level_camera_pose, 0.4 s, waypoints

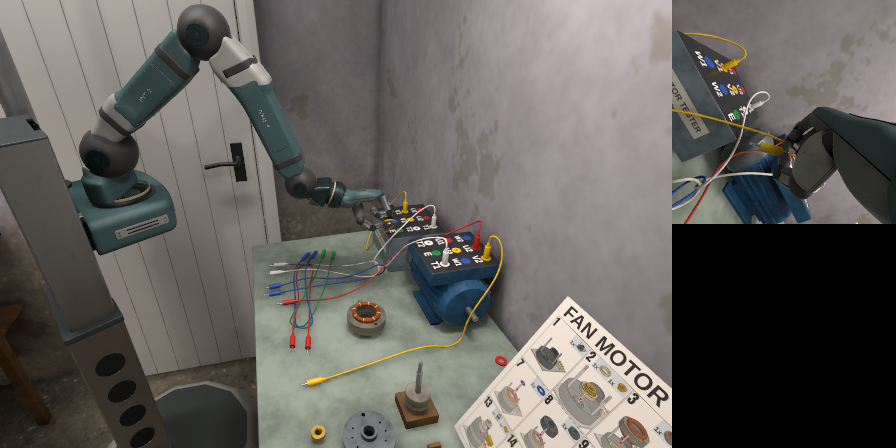R 107 486 847, 52 82 -25, 84 -43 34, 0, tips 16 38 105, 19 52 108, 6 45 62. Base. Camera 657, -2 49 87, 100 3 0
R527621462552582475584457534000t500500500i500500500m500500500 B500500500

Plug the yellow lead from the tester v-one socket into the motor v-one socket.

R542614452558570458579465551000t504516491i503485489
